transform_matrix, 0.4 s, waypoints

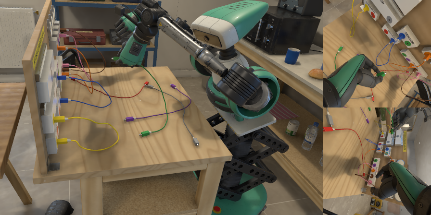R 555 -264 181, 66 -25 -71, 35 94 0, 18, tips 15 23 124, 15 70 125, 6 43 74, -10 40 66, -21 39 60. L 587 54 204, 20 -83 -52, -36 -56 75, 1, tips 17 -35 125, 16 -57 126, 7 -45 63, -10 -43 56, -22 -42 51. Base. Camera 715 1016 569, -26 -83 -50, -96 25 9
right matrix: -0.662 0.354 0.660 0.555 0.249 0.935 -0.252 -0.264 -0.707 -0.002 -0.707 0.181; gripper: 0.018; thumb: 0.015 0.023 0.124; index: 0.015 0.070 0.125; middle: 0.006 0.043 0.074; ring: -0.010 0.040 0.066; little: -0.021 0.039 0.060
left matrix: 0.911 -0.358 0.203 0.587 -0.036 -0.559 -0.828 0.054 0.410 0.748 -0.522 0.204; gripper: 0.001; thumb: 0.017 -0.035 0.125; index: 0.016 -0.057 0.126; middle: 0.007 -0.045 0.063; ring: -0.010 -0.043 0.056; little: -0.022 -0.042 0.051
base: 0.000 0.000 0.000

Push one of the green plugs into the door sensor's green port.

right matrix: -0.662 0.354 0.660 0.555 0.249 0.935 -0.251 -0.264 -0.707 -0.002 -0.708 0.180; gripper: 0.019; index: 0.015 0.070 0.126
left matrix: 0.845 -0.103 0.525 0.684 0.392 -0.548 -0.738 0.031 0.364 0.830 -0.423 0.165; gripper: 0.000; thumb: 0.020 -0.053 0.118; index: 0.019 -0.037 0.118; middle: 0.006 -0.045 0.063; ring: -0.011 -0.043 0.056
